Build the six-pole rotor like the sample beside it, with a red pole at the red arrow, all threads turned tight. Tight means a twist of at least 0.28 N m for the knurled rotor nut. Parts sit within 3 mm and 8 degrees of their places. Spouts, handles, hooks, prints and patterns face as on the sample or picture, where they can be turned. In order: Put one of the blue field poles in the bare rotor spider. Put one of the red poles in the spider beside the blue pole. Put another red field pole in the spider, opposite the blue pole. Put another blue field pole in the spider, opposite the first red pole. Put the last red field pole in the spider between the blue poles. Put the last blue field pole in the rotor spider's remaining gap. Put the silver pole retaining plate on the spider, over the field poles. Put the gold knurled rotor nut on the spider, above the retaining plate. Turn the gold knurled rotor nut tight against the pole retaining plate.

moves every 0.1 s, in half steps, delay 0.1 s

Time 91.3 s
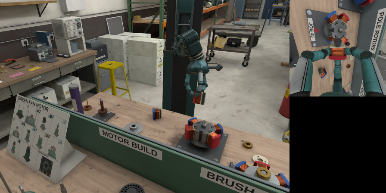C528 R555601443488589455413469461025t500473651i523513651m493504651e551570523

R530500490527564467500i464481474m535479466
R528506488524566473500i464481474m535479466
R524514485523568479500i464481474m535479466
R522522485521570483500i464481474m535479466
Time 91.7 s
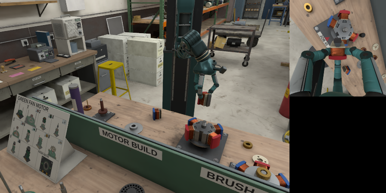C528 R562602441495598479400496505025t500473651i523513651m493504651e550570515

R521528483516572486500i464481474m535479466
R517532482512572490500i464481474m535479466
R517532482509570493500i463481474m535479466
R516530484507566497500i463481474m534479466
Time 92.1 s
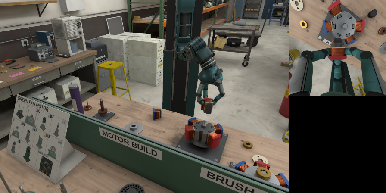C528 R567609437499600495417502556025t500473651i523513651m493504651e550570513

R512526486504556499500i463481474m534479466
R507520491500542498500i463481474m534479466
R503508496498524500500i463481474m534479466
Ri463481474m534479466
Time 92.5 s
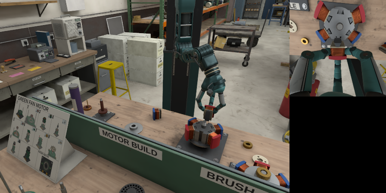C528 R570616434500600500447500585025t500473651i523513651m493504651e550570513

Ri463481474m534479466
Ri463482474m534479466
Ri463482474m534479466
Ri463482474m534479466
Ri463482474m534479466
Ri463482474m534479466
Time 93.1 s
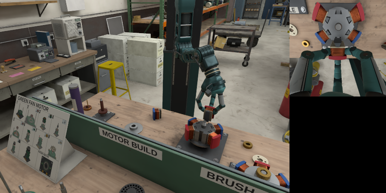C528 R570616434500600500450500587025t500473651i523513651m493504651e550570514

Ri463482474m534479466
Ri463482474m534479466
Ri463482474m534479466
Ri463482474m534479466
R500496502i463482474m534479466
Ri463482474m534479466
Ri463482474m534479466
Ri463482474m534479466
Rt499530483i463482475m534479466
Rt499530483i463482475m534479466
R500498502t499530483i463482475m534479466
R501500504496500501500t499530483i463482474m534479466
R501500504493500503500t499530483i463482474m534479466
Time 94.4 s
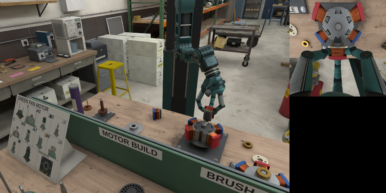C528 R570617434500600499450500587025t500473651i523513651m493504651e550570514

R499500504493502503500t499530483i463482475m535479466
R500502502i463482475m535479466
R500506502498500502500i463482475m535478466
R500508502i463482475m535478466
